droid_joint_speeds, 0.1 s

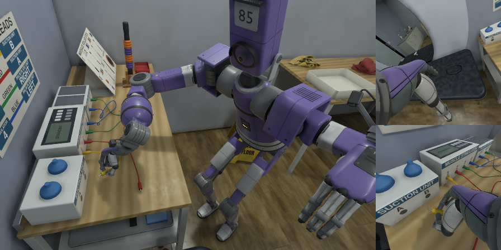R joints 105 37 -83 100 -139 95 -23, 614 -161 835, 47 28 -84, 14 -96 -25, 2, tips 18 34 106, 19 57 108, 7 45 63, -10 43 55. L joints 35 94 50 113 99 -103 26, 372 390 1165, 0 0 -100, -100 0 0, 96, tips 15 12 123, 21 -106 124, 4 -106 125, -13 -107 122. Torso joints 340. Base. Camera 728 386 1517, -52 -57 -64, -78 62 8

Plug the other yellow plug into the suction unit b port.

[-0.11, -0.13, 0.15, -0.32, 0.15, 0.15, 0.45, 1.00, 0.000, 0.000, 0.000, 0.000, 0.000, 0.000, 0.000, 0.000, 0.000, 0.000, 0.000, 0.000, 0.00, 0.00, 0.00, 0.00, 0.00, -0.01, 0.00, 0.00, 0.000, 0.000, 0.000, 0.000, 0.000, 0.000, 0.000, 0.000, 0.000, 0.000, 0.000, 0.000, 0.000, 0.000, 0.000, 0.00]
